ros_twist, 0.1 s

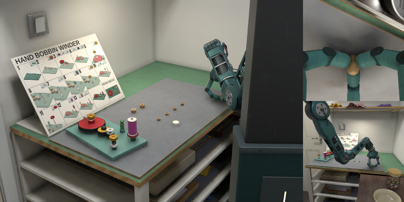R 525 77 15, 0 0 -100, -78 62 0, 11, tips 0 -14 135, 11 6 136, -12 7 135. Base. Camera -954 266 664, 91 6 -40, 6 -100 -2

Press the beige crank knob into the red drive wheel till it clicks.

twist: {linear: {x: 0.013, y: 0.116, z: 0.089}, angular: {x: -0.04, y: 0.00, z: 0.38}}
gripper: {position: 0.000}
thumb: {thumb_x: 0.000, thumb_y: 0.000, thumb_z: 0.000}
index: {index_x: 0.000, index_y: 0.000, index_z: 0.000}
middle: {middle_x: 0.000, middle_y: 0.000, middle_z: 0.000}
cmd_vel: {linear: {x: 0.000, y: 0.000}, angular: {z: 0.00}}
